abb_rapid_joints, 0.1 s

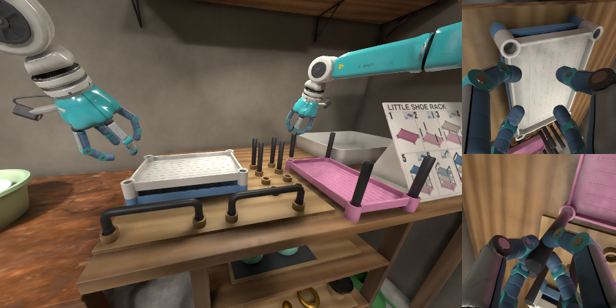R joints 68 68 -62 68 -97 66 62, 626 -473 161, 40 0 -92, -63 73 -28, 13, tips 0 -10 123, 15 0 123, 0 17 123, -12 0 122. L joints 90 45 -82 98 -107 59 115, 553 72 180, 43 -26 -87, 76 62 18, 50, tips 0 32 123, 32 0 123, 0 -32 123, -32 0 123. Torso joints 403. Base. Head -21 20. Camera 164 -33 276, 88 -34 -34, -36 -93 0
T_ROB_R: MoveAbsJ [67.9,68.0,-61.5,68.3,-97.0,65.8,62.4], vmax, fine, tool0;
T_ROB_R: g_MoveTo 12.9;
T_ROB_R: Set_thumb [0.0,-9.6,122.7];
T_ROB_R: Set_index [14.6,0.0,122.8];
T_ROB_R: Set_middle [0.0,16.7,123.2];
T_ROB_R: Set_ring [-11.8,0.0,121.8];
T_ROB_L: MoveAbsJ [90.2,44.5,-81.8,97.8,-106.8,59.0,115.2], vmax, fine, tool0;
T_ROB_L: g_MoveTo 50.3;
T_ROB_L: Set_thumb [0.0,31.7,122.9];
T_ROB_L: Set_index [31.9,0.0,123.2];
T_ROB_L: Set_middle [0.0,-32.0,122.8];
T_ROB_L: Set_ring [-31.8,0.0,123.0];
Set_torso [403.1];
Set_base [0.0,0.0,0.0];
Set_head [-21.0,19.6];

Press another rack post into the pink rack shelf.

T_ROB_R: MoveAbsJ [67.4,67.7,-61.7,68.2,-97.3,65.2,62.5], vmax, fine, tool0;
T_ROB_R: g_MoveTo 0.5;
T_ROB_R: Set_thumb [0.0,3.5,115.4];
T_ROB_R: Set_index [-7.4,0.0,108.8];
T_ROB_R: Set_middle [1.5,-6.1,109.8];
T_ROB_R: Set_ring [3.3,0.0,112.8];
T_ROB_L: g_MoveTo 50.5;
T_ROB_L: Set_thumb [0.0,32.2,122.9];
T_ROB_L: Set_index [31.5,0.0,122.4];
T_ROB_L: Set_middle [0.0,-32.1,122.7];
T_ROB_L: Set_ring [-32.4,0.0,123.1];
Set_head [-20.9,19.7];
